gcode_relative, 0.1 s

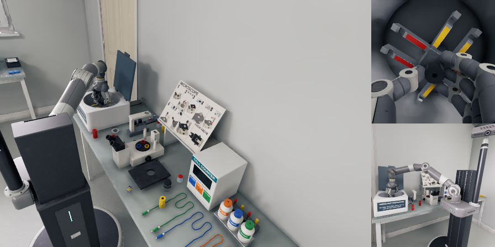R 601 -456 938, 0 0 -100, 85 53 0, 29, tips 0 -24 175, 30 20 177, 0 27 178, -30 17 177. Base. Camera -955 36 1844, 62 -55 -56, -60 -79 12

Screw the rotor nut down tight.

G91 G1 X0.0 Y0.0 Z0.0 A0.0 B0.0 C-11.0 S13.5
M100 (thumb) 0.0 -1.3 0.5
M100 (index) 0.0 1.1 0.1
